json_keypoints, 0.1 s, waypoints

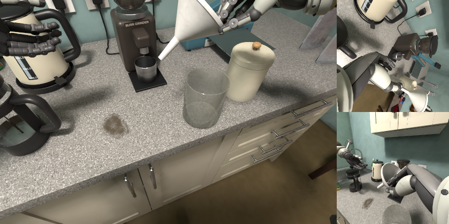R 500 -145 268, -4 74 -67, 87 36 35, 0, tips 14 29 105, 22 40 105, 4 40 104, -10 44 103, -23 40 92. L 542 131 278, 23 -97 -7, -50 -18 85, 44, tips 13 -11 104, 18 -67 105, 3 -68 106, -10 -68 102, -23 -70 92. Camera 227 -13 389, 64 -10 -76, -16 -99 0
{"right": {"points": [504.6, -233.8, 347.8, 491.5, -148.3, 264.0, 508.8, -141.1, 271.0], "thumb": [13.9, 29.4, 104.9], "index": [21.8, 39.7, 104.8], "middle": [4.1, 40.3, 104.3], "ring": [-10.1, 43.7, 102.8], "little": [-22.7, 39.8, 91.9]}, "left": {"points": [514.9, 247.1, 286.5, 526.1, 124.8, 305.3, 558.5, 136.3, 250.9], "thumb": [12.5, -10.6, 104.0], "index": [17.9, -67.4, 105.0], "middle": [3.5, -67.7, 105.6], "ring": [-10.5, -67.8, 102.3], "little": [-22.6, -69.6, 92.2]}}

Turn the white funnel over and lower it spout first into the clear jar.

{"right": {"points": [495.2, -227.2, 366.1, 485.9, -160.8, 266.1, 502.6, -151.2, 272.9], "thumb": [14.9, 50.4, 96.9], "index": [16.1, 29.5, 100.4], "middle": [3.4, 37.8, 103.2], "ring": [-9.6, 39.0, 100.8], "little": [-22.6, 39.8, 91.9]}, "left": {"points": [514.8, 247.0, 286.9, 526.1, 124.7, 304.9, 558.6, 136.5, 251.1], "thumb": [12.3, -9.8, 104.9], "index": [17.6, -68.0, 105.9], "ring": [-10.4, -68.0, 102.3]}}
